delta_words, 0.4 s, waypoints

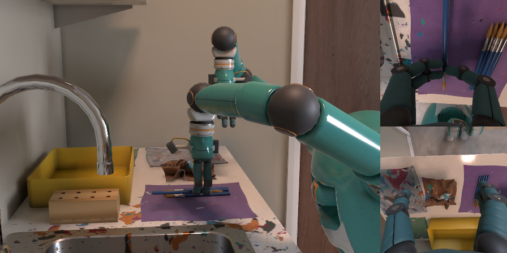R 100 236 1387, 1 100 0, 11 0 -99, 126, tips 0 -75 146, 12 74 147, -12 74 147. L 20 372 1094, -4 100 -1, -12 0 99, 3, tips 0 11 129, 12 -9 130, -12 -8 130. Base. Camera 412, 0 18 98, 100 1 0

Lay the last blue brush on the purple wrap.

L right 21 up 3 away 66 cw 1 close 3t500498499i500502499m500502499 B500500500
